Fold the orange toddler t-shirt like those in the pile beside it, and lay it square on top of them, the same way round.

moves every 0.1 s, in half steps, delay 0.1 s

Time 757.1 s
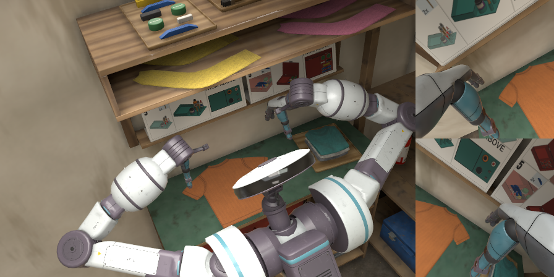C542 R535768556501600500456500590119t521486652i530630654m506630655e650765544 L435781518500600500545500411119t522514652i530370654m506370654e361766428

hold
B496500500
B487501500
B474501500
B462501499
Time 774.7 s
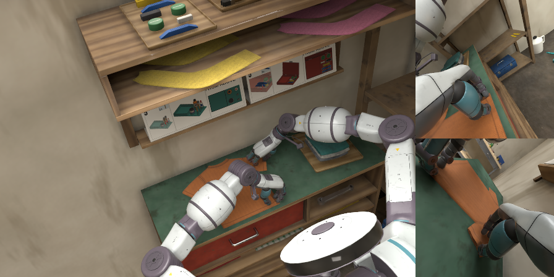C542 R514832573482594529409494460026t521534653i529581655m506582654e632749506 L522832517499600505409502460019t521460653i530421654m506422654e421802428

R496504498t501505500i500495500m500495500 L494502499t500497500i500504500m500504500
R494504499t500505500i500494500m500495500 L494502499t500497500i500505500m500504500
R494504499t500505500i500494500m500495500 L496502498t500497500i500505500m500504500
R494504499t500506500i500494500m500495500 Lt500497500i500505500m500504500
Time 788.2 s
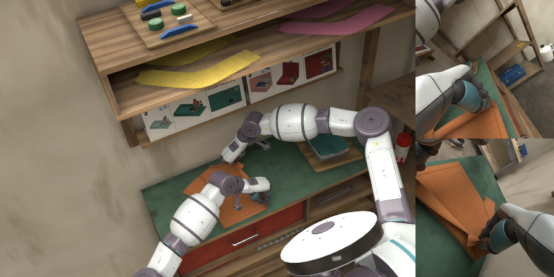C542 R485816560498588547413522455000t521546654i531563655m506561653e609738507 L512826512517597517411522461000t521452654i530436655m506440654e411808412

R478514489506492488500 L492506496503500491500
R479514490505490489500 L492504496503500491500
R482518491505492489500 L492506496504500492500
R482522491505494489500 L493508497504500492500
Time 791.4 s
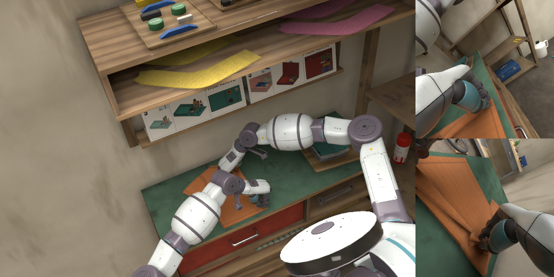C542 R478829557488590543416514447000t521546654i530563655m506561653e607750510 L510830511508599511409512460000t521451654i531436655m506440654e411806415

R494500499496500508500t501495499i500512500m500515501 L494500499497500509500t501506498i499490500m500486500
R493498497495500511500t501490500i501515500m500516502 L493500497497500509500t500512500i499487499m500485501e500476510
R493500497495500511500t501487501i501516499m500516502 L493500497495500511500t501515501i499487499m500484502
R493500497496500512500t500492501i500509500m500507501 L493500497495500511500t500510501i500492499m500492501
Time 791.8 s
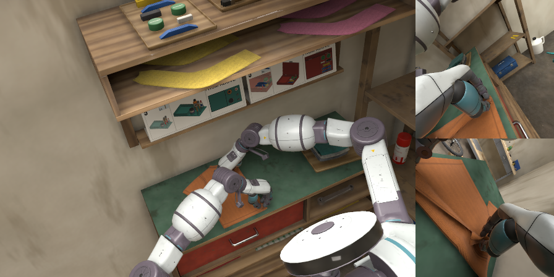C542 R477829556482590539416506447018t521539653i530577655m506578655e609754511 L509830511501600508409504460016t521460653i530424655m506424654e411802416

R493500497496498512500t500498500i500502500m500502500 L495498496495500511500t500503500i500498500m500497500
R493500497495500511500m500498500 L495500496495500511500t500499500m500501500
R494500499495500511500 L494500499496500508500
R496500498497500509500 L493500497496500508500
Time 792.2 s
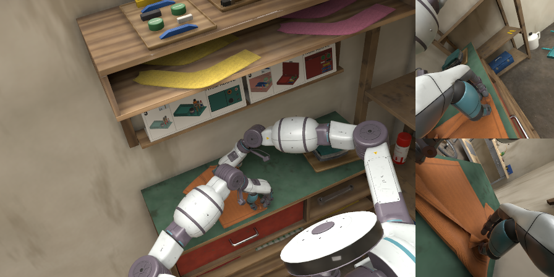C542 R475828556475589537416499446023t521537653i530580655m506580655e611757511 L508830510495600505408497460022t521463653i530421655m506421654e412799418

R496502498497500507500 L496500498497500507500
R496498498498500504500
hold
R500500500
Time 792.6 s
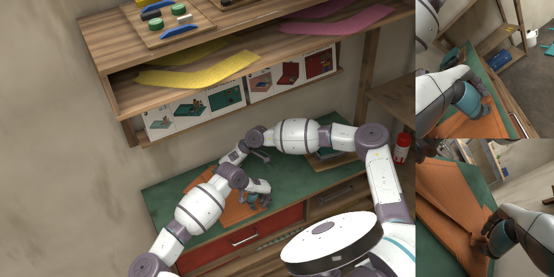C542 R474828555471589535416494446022t521537653i530579655m506579655e613760512 L507830510491600504409493460021t521462653i530421655m506422655e413797420

hold
hold
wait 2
R494500499498500501500 L494500499
R489500495 L491500497498500501500
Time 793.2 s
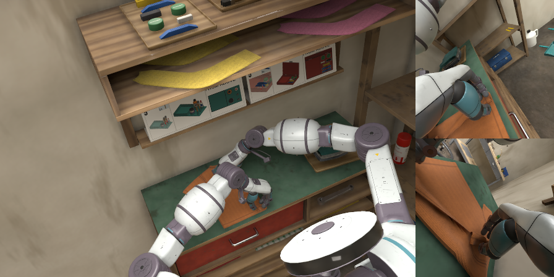C542 R474828555471589535416493446022t521537653i530579655m506579655e613761512 L506830509491600504409493460021t521462653i530421655m506422655e412797419

R485502493497502502500 L488500494
R483502493495502503500 L485500493
R483502493495502503500 L485500493501500502500
R482500491495502503500 L485500493
